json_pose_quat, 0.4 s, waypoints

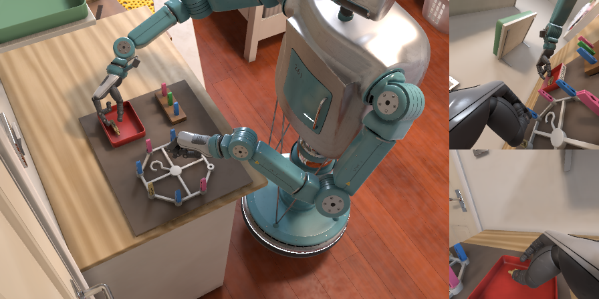R 645 -264 56, 5 74 -67, 100 0 7, 11, tips 15 29 124, 15 66 126, 7 44 68. L 544 -29 101, 43 -22 -87, -63 62 -47, 0, tips 21 -44 80, 17 -47 124, 6 -44 74. Base. Camera 844 666 1245, -31 -47 -82, -87 48 6
{"right": {"position": [0.645, -0.264, 0.056], "rotation": [0.266, -0.637, -0.654, -0.310], "gripper": 0.011, "thumb": [0.015, 0.029, 0.124], "index": [0.015, 0.066, 0.126], "middle": [0.007, 0.044, 0.068]}, "left": {"position": [0.544, -0.029, 0.101], "rotation": [0.158, -0.389, 0.887, -0.194], "gripper": 0.000, "thumb": [0.021, -0.044, 0.080], "index": [0.017, -0.047, 0.124], "middle": [0.006, -0.044, 0.074]}, "base": [0.000, 0.000, 0.000]}

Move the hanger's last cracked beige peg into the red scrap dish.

{"right": {"position": [0.668, -0.146, 0.098], "rotation": [0.148, -0.679, -0.693, -0.188], "gripper": 0.018, "thumb": [0.015, 0.024, 0.124], "index": [0.015, 0.070, 0.126], "middle": [0.007, 0.044, 0.072]}, "left": {"index": [0.017, -0.048, 0.125], "middle": [0.006, -0.043, 0.075]}}
